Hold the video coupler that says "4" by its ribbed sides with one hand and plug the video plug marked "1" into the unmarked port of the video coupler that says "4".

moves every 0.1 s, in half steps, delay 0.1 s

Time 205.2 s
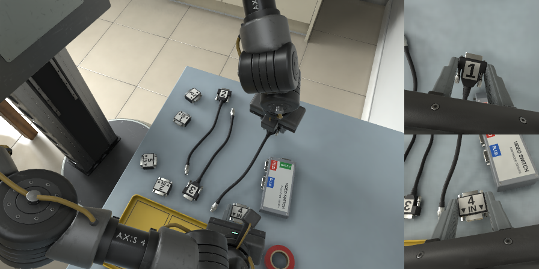C561 R516671297521567571596500472039e442599275 L540667349513597520583500445039e516570385

R498486510500498500500 L487474483493558508500
R498496510 L484492479497568503500e506486517
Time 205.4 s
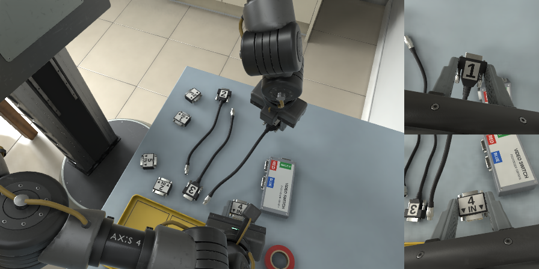C561 R516669298521567571596500472039e441596273 L539663348512598514575500433039e518565390

R500500511500498500500 L482498481497572501500
R500500513 L482500481500574500500
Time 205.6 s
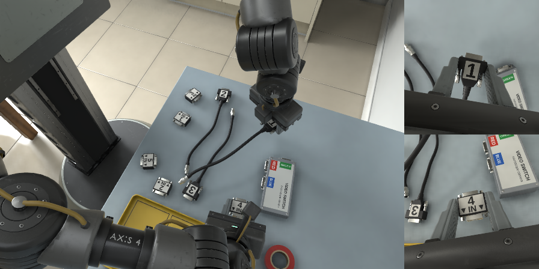C561 R515669299520567571596500473039e441596273 L538662346514598510557500418039e519563391

R499500515502498501500 L482498481500576500500
R498500512 L480498480500576500500
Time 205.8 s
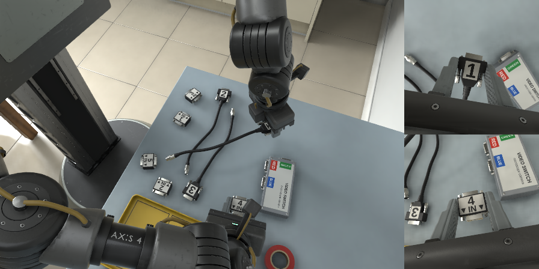C561 R516669300520567571596500473039e441596273 L536662344516598506535500406039e519562392

R498502512500498500500 L480500480499574502500e506494513
R498500512 L480500480499574502500e507498511
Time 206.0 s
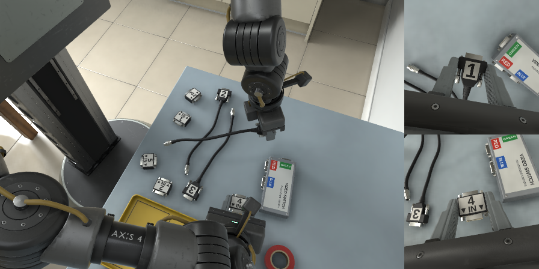C561 R515669301520567572596500473039e441596273 L534662342517598502511500401039e519561392

R498500512500498500500 L480500480499574502500
R498500510 L480500480500576500500
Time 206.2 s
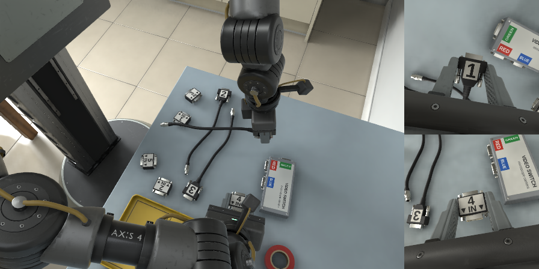C561 R515669302519567572597500474039e441596273 L532662340517599498486500401039e519561393

R498502512500498500500 L480498480500574500500e503494510
R498502512 L478498479500576500500e507504511
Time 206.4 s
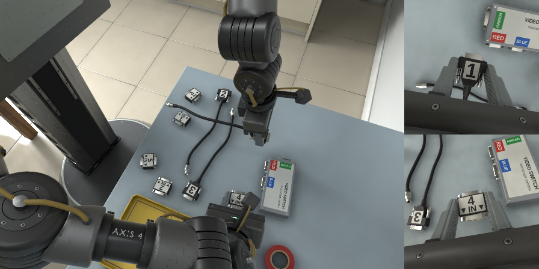C561 R515669303519567572597500475039e441596273 L530662338516599494462500407039e519560394

R500500513500498500500 L478498479499574502500
R500500511 L477500481499574502500
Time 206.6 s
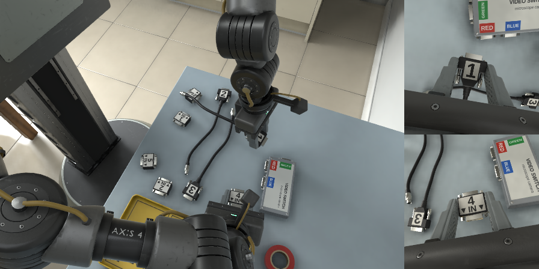C561 R515669304518567572597500475039e441596273 L528662336514599490440500420039e520560395

R500500513500498500500 L479500482500574500500
R498500510 L477500481500574500500e503506503
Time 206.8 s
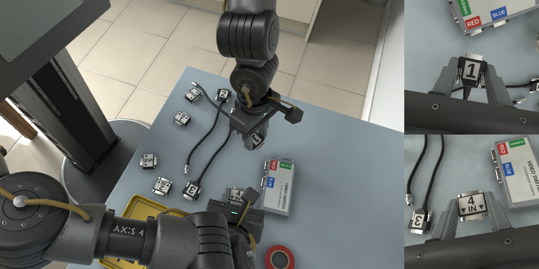C561 R515669305518567572597500476039e442596273 L526662334511599487423500437039e520560395

R498500512500498500500 L477498481500574500500
R498502512 L477500481500576500500
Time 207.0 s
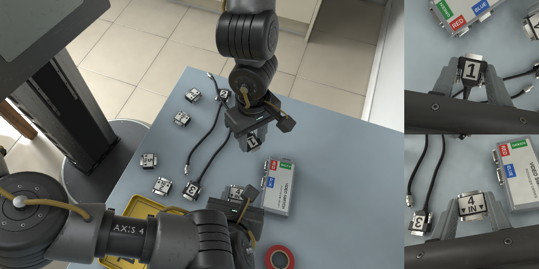C561 R515669306518567572597500476039e442596273 L524662333507599485410500457039e520560395

R500502513500498500500 L479500482500574500500e498502495
R498504512501498498500 L477506481497570501500e503514499
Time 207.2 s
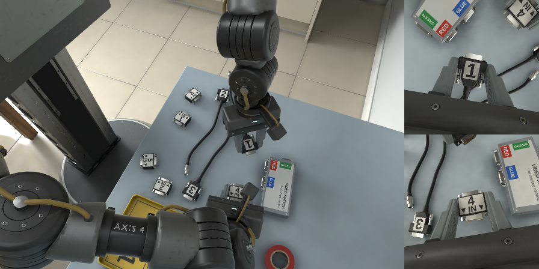C561 R515670308517567572597500477039e442596273 L522662331503599483402500481039e520560395

R500506513 L478514484493560502500e508524503
R499514515500498500500 L485530484485544501500
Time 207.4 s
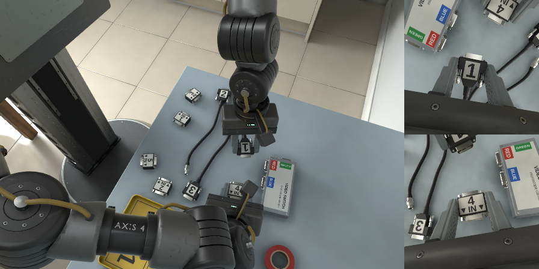C561 R515670309517567573597500477039e442597273 L519663329499598482400500504039e520561395

R502522518 L489546483478526503500
R501530520 L494560483473512505500
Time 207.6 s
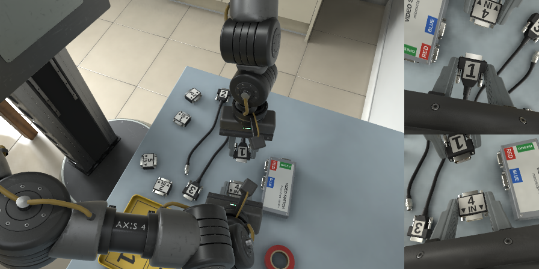C561 R515671310516567573598500478039e442598274 L518666327496597477402500517039e521564396

R501530520 L495562483470504506500
R501524515 L498550487475500504500
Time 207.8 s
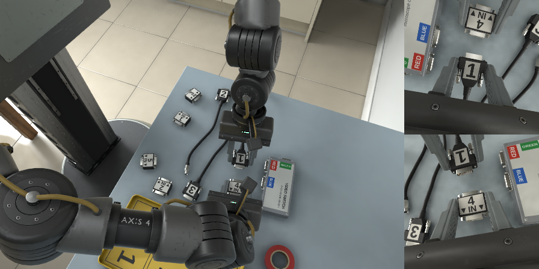C561 R515674312516567573598500478039e443599276 L518672326493595469402500521039e524569398

R500516511500498500500 L499534491482500502500
R499508504 L498516495
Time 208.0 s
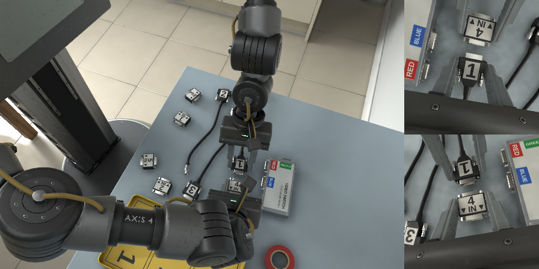C561 R515677314516567573598500478039e443601277 L518677324492592461402500521039e526576402

L498506499496500501500
L500500500
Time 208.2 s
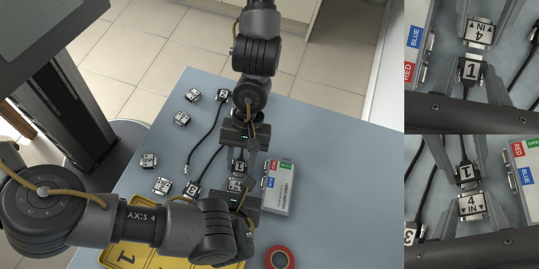C561 R515677314515567573598500479039e444602278 L517678324492591459402500521039e527578403

hold
hold
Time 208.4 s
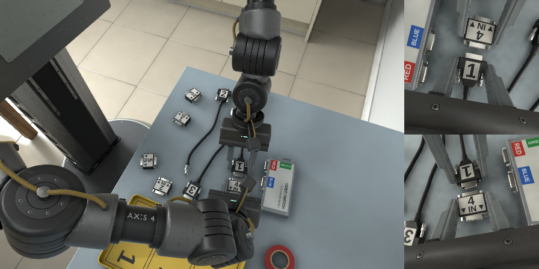C561 R515677314516567573598500479039e444602278 L517678324492591459402500521039e527579404

hold
L496498494501502503500
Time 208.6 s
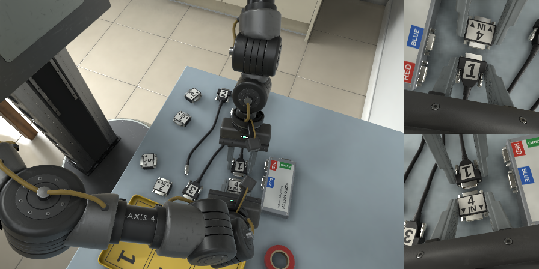C561 R515677314515567573598500479039e444602278 L517678324492591459402500521039e527579404

L495498490
L495500490
